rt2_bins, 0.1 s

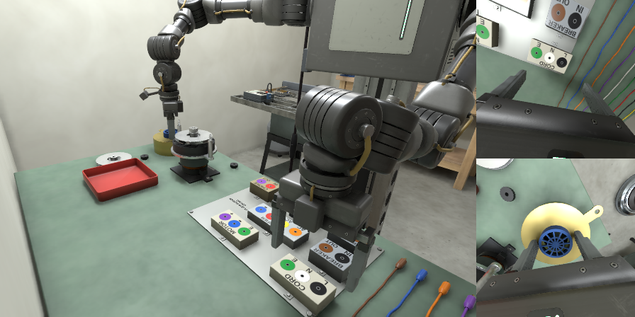R 388 -542 926, 0 0 -100, -54 -84 0, 71. L 641 153 959, 0 0 -100, 0 100 0, 110. Base. Camera 956 278 1253, -69 -60 -40, -67 74 3

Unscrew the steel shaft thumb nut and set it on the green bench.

0 128 129 135 128 128 126 89 128 128 128 128 128 128 0 128 128 128
